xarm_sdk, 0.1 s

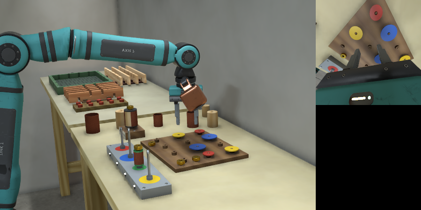R 706 22 88, 0 0 -100, 96 -28 0, 50. Camera 338 -1430 517, 18 95 -24, 98 -19 -5
arm.set_servo_cartesian([705.8, 22.3, 88.4, -179.8, 0.2, 73.7])
arm.set_gripper_position(383)

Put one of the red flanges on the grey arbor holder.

arm.set_servo_cartesian([738.7, 57.6, 74.7, -180.1, -0.1, 86.2])
